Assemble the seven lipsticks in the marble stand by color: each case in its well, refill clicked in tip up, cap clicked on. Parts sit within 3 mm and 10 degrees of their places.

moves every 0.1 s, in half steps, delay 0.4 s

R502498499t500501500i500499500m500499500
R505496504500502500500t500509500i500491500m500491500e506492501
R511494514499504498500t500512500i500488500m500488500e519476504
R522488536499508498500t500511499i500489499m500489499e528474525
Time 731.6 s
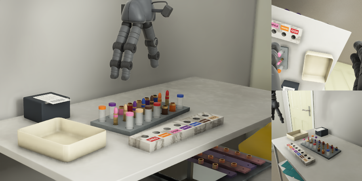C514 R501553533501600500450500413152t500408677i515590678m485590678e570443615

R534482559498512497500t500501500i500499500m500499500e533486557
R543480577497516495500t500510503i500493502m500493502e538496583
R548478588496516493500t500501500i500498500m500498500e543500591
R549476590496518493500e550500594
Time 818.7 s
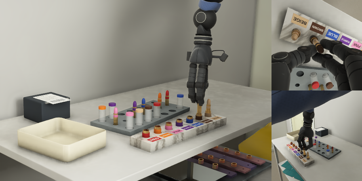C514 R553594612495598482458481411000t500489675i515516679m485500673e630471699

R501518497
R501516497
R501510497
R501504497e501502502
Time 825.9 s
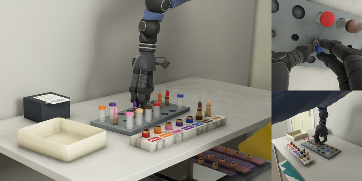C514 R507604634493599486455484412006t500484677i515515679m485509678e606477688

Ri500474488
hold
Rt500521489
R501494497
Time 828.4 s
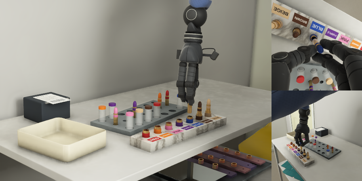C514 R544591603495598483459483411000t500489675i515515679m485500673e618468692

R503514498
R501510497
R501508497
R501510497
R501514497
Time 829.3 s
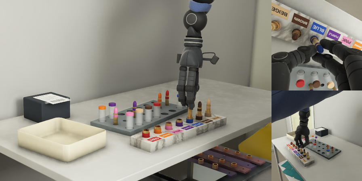C514 R544595603495598483459482411000t500489675i515515679m485500673e617471692

R502516496t500520490i500472486
R501512494
R501512497
hold
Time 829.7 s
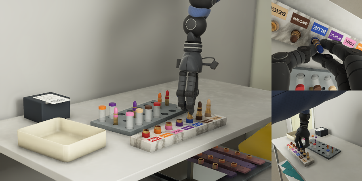C514 R544599603495598483459482411000t500489675i515515679m485500673e615473692

R502510496
R502506496t500522488i500475490
R502500496
R502496496
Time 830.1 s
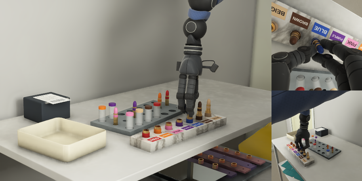C514 R544601603495598483459482411000t500490675i515515678m485500673e615474692

R502492496
R502488496
R502486496
R501490497
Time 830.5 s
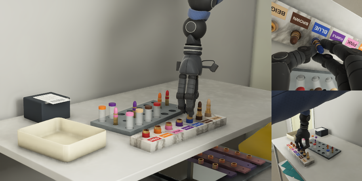C514 R544601603495598483459482411000t500490675i515516679m485500673e615474692

R501494497
hold
hold
R501504497t500517492i500480492m500494497
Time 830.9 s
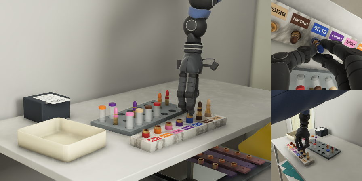C514 R544599603495598483459482411000t500490675i515516679m485500673e616473692

R501510497t500506498i500493498m500498499
R501510497t500499500i500501500m500501500
R501504497t500498500i500502500m500502500
Rt500497500i500503500m500503500
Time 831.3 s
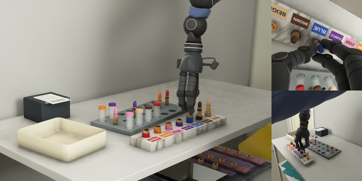C514 R544599603495598483459482411000t500490675i515516679m485500673e616473692

R501498497t500496499i500504499m500504500
R501482497t500491501i500505499m500513503
R497466499t500492501i500502499m500515504e512478497
R484452505m500513503
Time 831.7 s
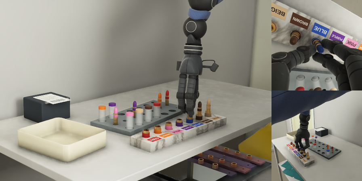C514 R544601603495598483459482411000t500488675i515518680m485501673e615474693

R467448511m500508503
R442458524i500499500
R418476535503500501500m500503501e479490485
R407492540e466496479
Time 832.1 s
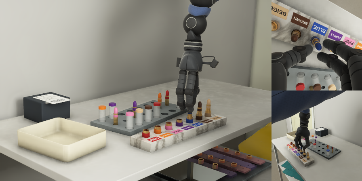C514 R544597603495598483459482411016t500479676i515522678m485514676e616472692

R407498540504500502500e463502478
R407502540e460508478
R408500541e459510476
R413502538504500502500e458510474
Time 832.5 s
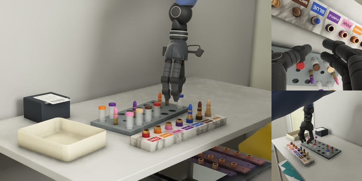C514 R530589610495598483459483410020t500478676i515521678m485520678e615468690

R420504534505500504500e461512475
R442508524e468516482
R466510514e480514491
R487508506
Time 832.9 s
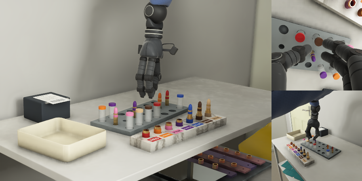C514 R510590619495599484459483410020t500478676i515521678m485521678e606468684

hold
hold
hold
R500508496
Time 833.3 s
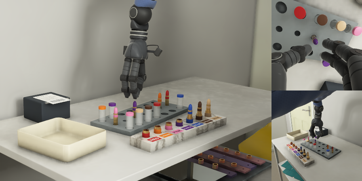C514 R500592624494599486459484410020t500478676i515521678m485521678e599470680

R501518497
R501530497
R501534497
R501534497
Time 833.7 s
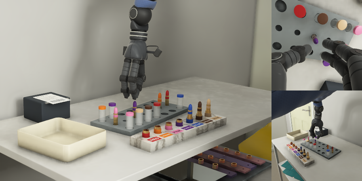C514 R499593624493599486459484410020t500478676i515521678m485521678e599470680

R502530499
R503520498e494514501
R501510497e494508499
Re497504499
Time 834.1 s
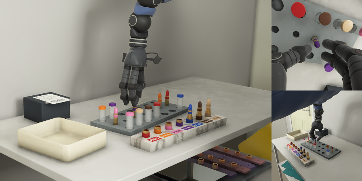C514 R499600624494599486459484410020t500478676i515521678m485521678e598474680

hold
R501496497
Rt500503500i500495500m500496500
Rt500504500i500494500m500495500
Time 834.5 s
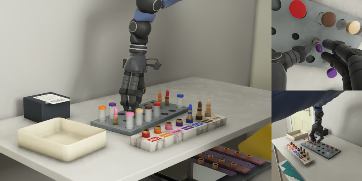C514 R499604624494599486459484410020t500478676i515521678m485521678e596477681

R501498497t500504500i500494500m500495500
Rt500504500i500494500m500495500
Rt500504500i500494500m500495500
Rt500504500i500497499m500495500
Rt500499500i500499499m500495500
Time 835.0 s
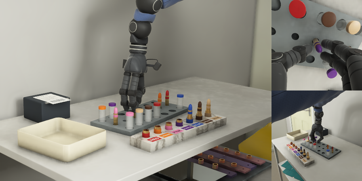C514 R499604624494599486459484410015t500480676i515518678m485518678e596477681

Rm500495500
Rt500505498i500494498m500497499
Rt500516493i500487495m500491495
Rt500525489i500481492m500485492
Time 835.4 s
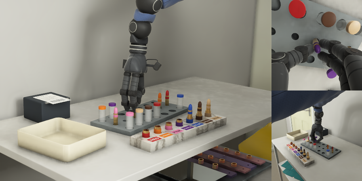C514 R499604624494599486459484410007t500483677i515514679m485512678e596477681

Rt500525487i500478490m500485492
Rt500522489i500476489
Ri500474488
hold
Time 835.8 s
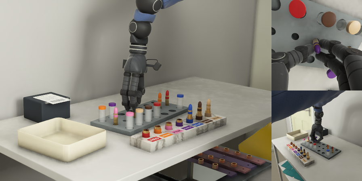C514 R499604624494599486459484410002t500485676i515513678m485507677e596477681

hold
R501494497
R501480497
R501460497
R504436495
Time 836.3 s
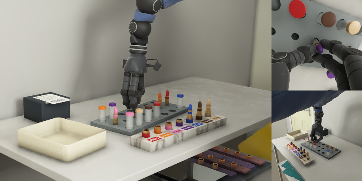C514 R499604624494599486459484410000t500488675i515515679m485499673e596477681

R512422490e519458497
R532430473499500498500e524460501
R553448453e526474507
R572476438499500498500e526490515
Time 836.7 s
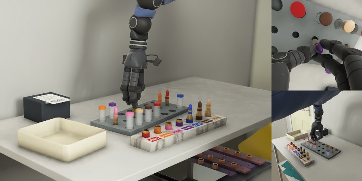C514 R499599624493599486459484410000t500488675i515515679m485499673e597475681

R581494433498500497500e521500515
R583506429e517506515
R583510429496500498500e513508513
R580510431496500498500e509508511
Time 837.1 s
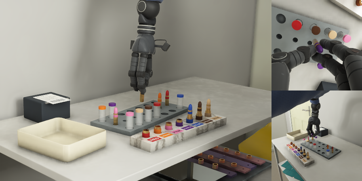C514 R507586617493599486459484410000t500488675i515515679m485499673e603467681

R573510435e506508510
R555514452498500497500t500520490i500473487
R533516470
R515510486
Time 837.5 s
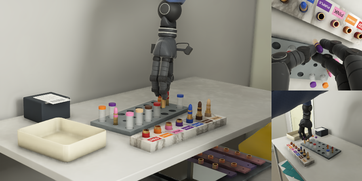C514 R525587603494599484459483410000t500488675i515515679m485499673e607466684

hold
R501498497
hold
hold
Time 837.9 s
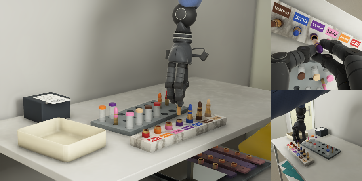C514 R534591594495598483459483411000t500488675i515515679m485499673e607468684

R501506497
R502512496
R502512496
R501508497
R501508497
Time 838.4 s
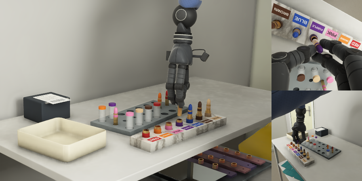C514 R535591594495598483459483411000t500488675i515515679m485499673e607468684

R501510497
R501514497
R501518497
R502520499
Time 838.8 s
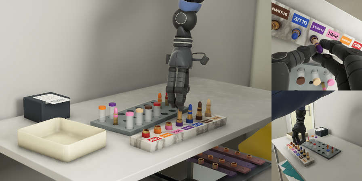C514 R535594594496598483459483411000t500488675i515515679m485499673e606470685

R502518499e497512502
R501516497e497510502
R501514497t500519491i500472486e497512502
R501512497e498512504
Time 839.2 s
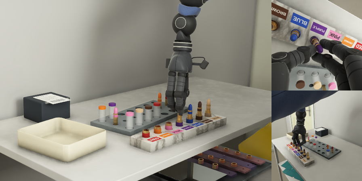C514 R535598594496598483459483411000t500488675i515515679m485499673e604472685

R501512497
hold
hold
R502506496
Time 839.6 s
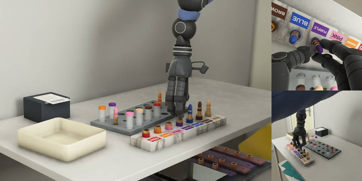C514 R535601594496598483459483411000t500488675i515515678m485499673e603474685

R502500496
R502496496
R501492497
R501488497
R501486497
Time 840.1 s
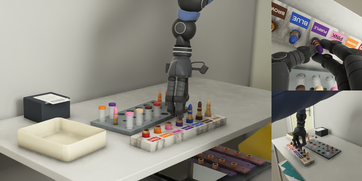C514 R535601594496598483459483411000t500488675i515515678m485499673e603474685

R502488496
hold
hold
hold
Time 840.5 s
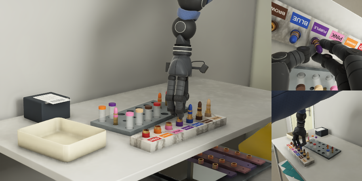C514 R535600594496598483459483411000t500488675i515514678m485499673e604474685

hold
R501506497t500516493i500477490m500494497
R501512497t500506498i500491497m500498499
R501512497t500499500i500501500m500501500
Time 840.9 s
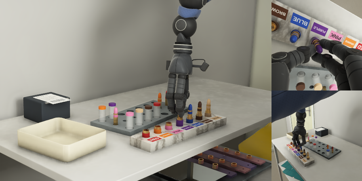C514 R535599594495598483459483411000t500488675i515514678m485499673e604473685

Rt500498500i500502500m500502500
R501502497t500497500i500503500m500503500
R501500497t500496500i500503500m500504500
R501484497t500492500i500505499m500514502
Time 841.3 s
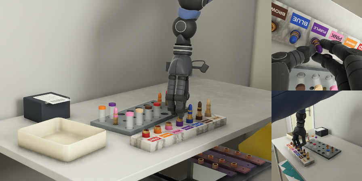C514 R535600594496598483459483411000t500488675i515515679m485499673e604474685

R496466498t500493501i500503499m500515504e510482501
R479458501t500496501m500514504e506476494
R457460506e494480487
R428474510501500502500m500505501e477490479
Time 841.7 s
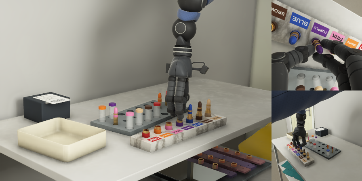C514 R535601594496598483459483411003t500484676i515518679m485502673e603475685

R408486515e465496470
R399492516503500501500
R397492517504500502500
R398492514
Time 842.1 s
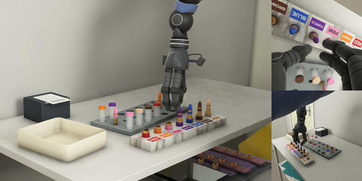C514 R530594595495598483459483411019t500478676i515521678m485518677e604470683

R401494515502500503500e452506457
R403494514502500503500e452504454
R410494514505500504500e454508456
R435502510e464512468
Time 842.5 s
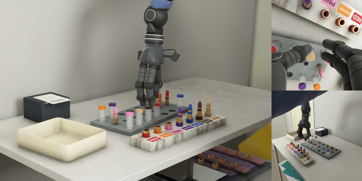C514 R510592598495599484459483410020t500478676i515521678m485520678e595469676

R460508504e477514482
R484506501e490512495
Re497506499
hold
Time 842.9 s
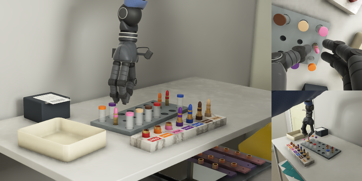C514 R489591602495599485459484410020t500478676i515521678m485520678e585470666

R501498497
R501500497
R501508497
R501518497
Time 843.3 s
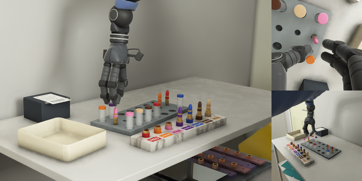C514 R484593603494599486459485410020t500478676i515521678m485520678e582471664

R501530497
R501536497
R501534497
R502530499
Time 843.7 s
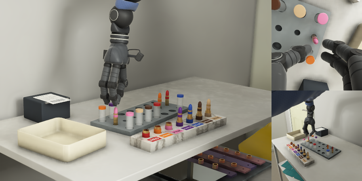C514 R484593603494599486459485410020t500478676i515521678m485520678e582472664

R502520499
R502510499
hold
R501498497
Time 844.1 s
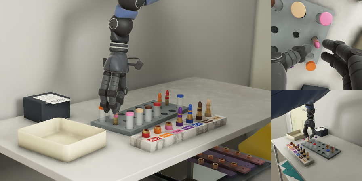C514 R484601603494599486459485410020t500478676i515521678m485520678e580477664

Rt500504500i500496500m500497500
R501498497t500505500i500495500m500496500
Ri500495500
Rt500505500i500495500m500496500
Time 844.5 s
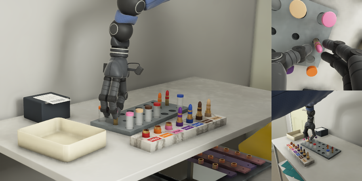C514 R484604603494599486459485410020t500478676i515521678m485520678e579479665

R501498497t500505500i500495500m500496500
Rt500505500i500495500m500496500
Rt500499500i500500499m500496501
Ri500500499m500496500
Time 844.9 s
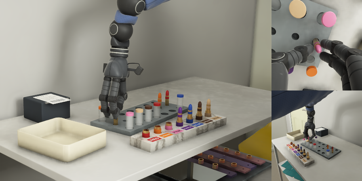C514 R484604603494599486459485410011t500483676i515516678m485517678e579479665

Rm500495500
Rt500501500m500498500
Rt500511496i500492497m500494497
Rt500520491i500485494m500487494
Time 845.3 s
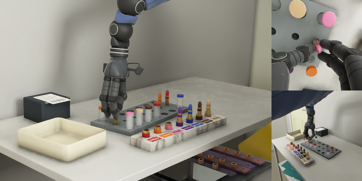C514 R484604603494599486459485410007t500485677i515516679m485513678e579479665

Rt500525487i500479491m500482491
Rt500522488i500478490m500487493
Ri500476490m500490495
Rt500521489
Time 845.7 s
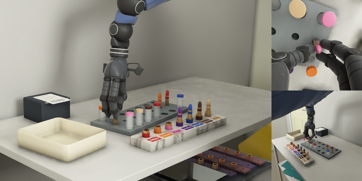C514 R484604603494599486459485410001t500487676i515515678m485507677e579479665

R501494497
R501480497i500476489e503488498
R501460497e508476497
R505436497e513466499
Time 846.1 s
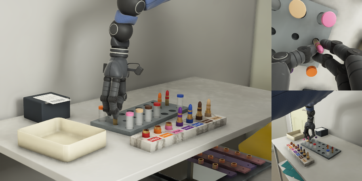C514 R484604603494599486459485410000t500490675i515516678m485500674e579479665

R514422492e520460502
R538430481499500498500e528462511
R562450471e533474522
R583474462499500498500e536488532
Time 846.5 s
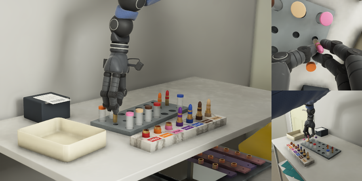C514 R484599603493599486459484410000t500490675i515516678m485500674e580476664

R596494457498500497500e533500534
R600506456e531506535
R599510454496500498500e529506531
R594510455496500498500e527506528
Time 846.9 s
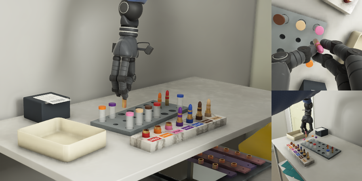C514 R493586599493599486459484410000t500490675i515516678m485500674e586467667

R586510460498500497500t500520490i500475489e519510523
R565514471498500497500e511514517
R538516481
R517512489
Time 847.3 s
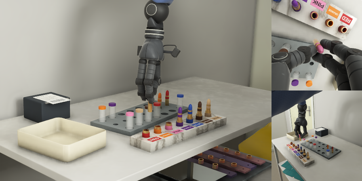C514 R514588590494599484459483410000t500490675i515516678m485500674e594467674

hold
hold
hold
R502506499
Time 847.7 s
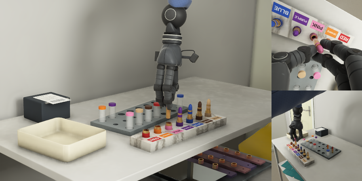C514 R525591585495598483459482411000t500490675i515516678m485500674e596468677

R502514499
R501514497
R501508497
R501508497i500474488
R501510497
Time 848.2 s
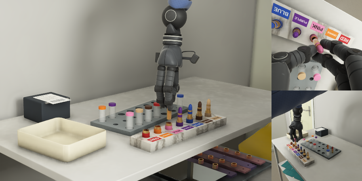C514 R526591585495598483459482411000t500490675i515516678m485500674e596469677

R501514497
R501516497
R501518497
R501520497
